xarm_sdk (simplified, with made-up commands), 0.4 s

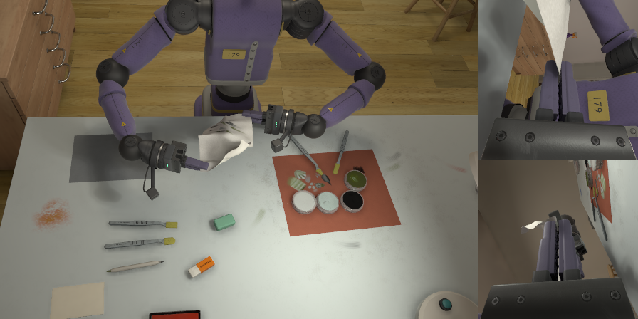R 444 -121 103, 30 95 -3, -11 0 -99, 2. L 286 0 102, -29 -95 -10, -31 0 95, 2. Camera 983 -156 958, -54 12 -83, 8 99 9
right.set_servo_cartesian([444.4, -120.8, 102.6, -92.0, 6.1, -17.7])
right.set_gripper_position(20)
left.set_servo_cartesian([286.3, -0.2, 101.7, 95.8, -17.0, -18.5])
left.set_gripper_position(20)

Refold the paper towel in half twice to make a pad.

right.set_servo_cartesian([451.4, -129.6, 83.4, -96.8, 0.0, -17.3])
right.set_gripper_position(0)
left.set_servo_cartesian([278.9, -2.9, 83.4, 98.1, -7.3, -18.4])
left.set_gripper_position(6)
